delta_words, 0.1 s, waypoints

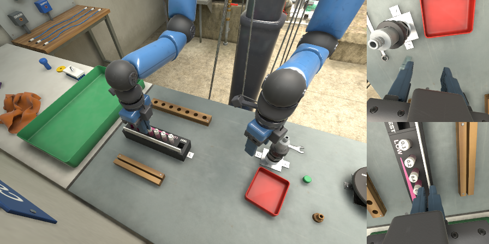R -176 495 359, 0 100 0, -44 0 -90, 8. L 175 484 268, 0 100 0, -80 0 -60, 50. Base. Camera 624, -7 79 60, 100 9 0

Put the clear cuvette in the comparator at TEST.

R left 84 up 14 away 58 tipaway 0 open 42 L right 14 down 17 away 70 tipaway 0 B500500500
